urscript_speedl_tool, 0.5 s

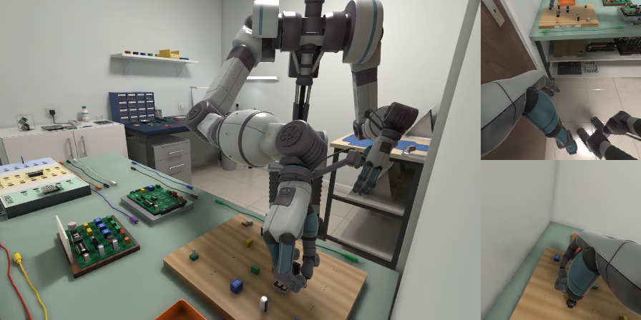R 112 318 324, 23 94 -25, -69 -3 -72, 0, tips 24 44 133, 27 72 136, 9 56 79. L 448 326 838, -22 88 42, 33 -34 88, 119, tips 21 14 152, 30 -130 154, 6 -130 154. Base. Camera 376, 1 31 95, 100 -2 0

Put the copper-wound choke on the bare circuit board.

speedl(in_tool([-0.075, -0.002, -0.044, 0.10, 0.01, -0.25]), a=5) # right
rq_move(255) # right
set_thumb([0.000, 0.000, 0.000]) # right
set_index([0.000, 0.000, 0.000]) # right
set_middle([0.000, 0.000, 0.000]) # right
speedl(in_tool([0.000, 0.000, 0.000, 0.00, 0.00, 0.00]), a=5) # left
rq_move(0) # left
set_thumb([0.000, 0.000, 0.000]) # left
set_index([0.000, 0.000, 0.000]) # left
set_middle([0.000, 0.000, 0.000]) # left
set_base([0.000, 0.000, 0.000])
